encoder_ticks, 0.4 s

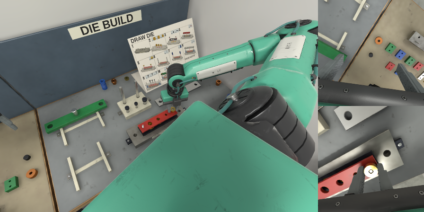R joints 32 87 -62 128 -112 69 77, 358 -422 79, 0 0 -100, -53 -85 0, 26. L joints 79 34 -75 98 -98 100 -109, 600 140 253, 0 0 -100, -15 99 0, 110. Torso joints 752. Base. Head -47 53. Camera 106 -56 684, 41 -44 -80, -73 -69 0
2407,3033,1345,3505,773,2830,2925,26,2950,2431,1193,3161,934,3185,809,110,752,0,0,2048,1516,2648

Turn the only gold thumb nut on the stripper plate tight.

2387,3029,1368,3503,776,2837,3514,0,2950,2431,1193,3161,934,3185,809,110,752,0,0,2048,1518,2648
